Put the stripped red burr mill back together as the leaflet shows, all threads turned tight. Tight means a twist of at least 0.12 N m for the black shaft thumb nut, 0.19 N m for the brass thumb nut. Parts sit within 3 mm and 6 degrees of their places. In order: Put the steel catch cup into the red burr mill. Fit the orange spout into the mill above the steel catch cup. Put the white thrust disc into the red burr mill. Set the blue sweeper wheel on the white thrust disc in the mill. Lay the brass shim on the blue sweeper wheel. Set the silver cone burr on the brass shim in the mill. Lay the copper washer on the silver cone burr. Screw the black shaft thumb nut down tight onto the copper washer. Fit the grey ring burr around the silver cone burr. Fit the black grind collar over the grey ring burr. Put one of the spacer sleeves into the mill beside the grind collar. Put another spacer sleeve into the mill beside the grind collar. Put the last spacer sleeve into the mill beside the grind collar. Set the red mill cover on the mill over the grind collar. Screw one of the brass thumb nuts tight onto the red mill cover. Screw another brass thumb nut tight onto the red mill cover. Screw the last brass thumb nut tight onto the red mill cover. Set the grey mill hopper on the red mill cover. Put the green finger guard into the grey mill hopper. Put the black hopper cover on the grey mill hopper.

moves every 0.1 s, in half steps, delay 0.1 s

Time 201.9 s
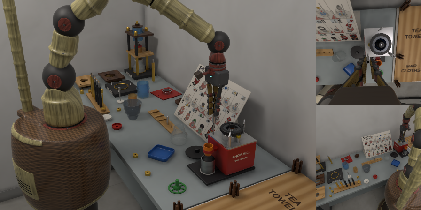C526 R555666579500600500544500410011e464544585

R497506499
R498518501
R498530501
R497538499
R496540501
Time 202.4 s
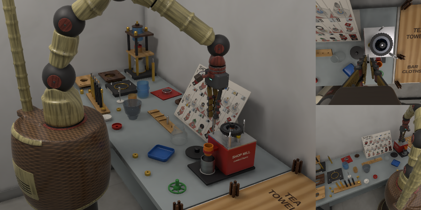C526 R555670579500600500544500410011e466545585

R496536501
R497526499
R497518499
R497506499
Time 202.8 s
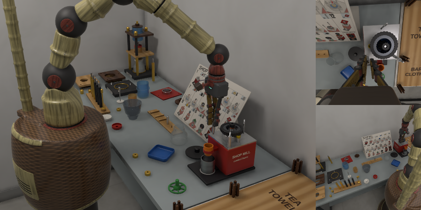C526 R555678579500600500544500410011e469549585

hold
hold
R497496499500500500508
hold
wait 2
